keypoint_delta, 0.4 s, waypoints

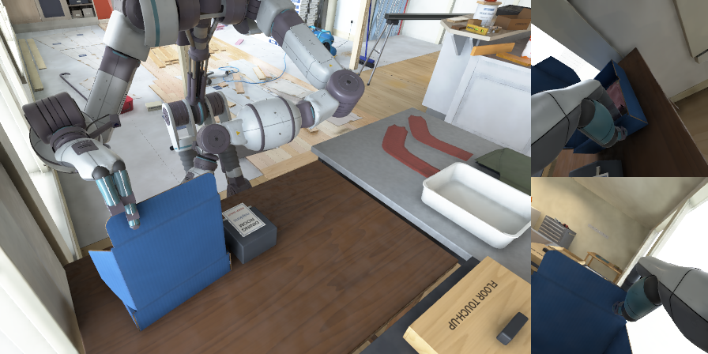R -235 420 408, 37 83 -41, 55 -55 -63, 0, tips 21 46 153, 24 70 155, 9 54 89. L -187 677 644, 18 97 -16, 69 0 73, 0, tips 21 -42 153, 25 -66 154, 9 -56 79. Base. Camera 736, 2 61 79, 100 -3 0

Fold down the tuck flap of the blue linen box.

R486516516523476473520471476t500502500i500497500m500500500 L500504499500500501500501501t502488497i502510497m500500500 B500500500
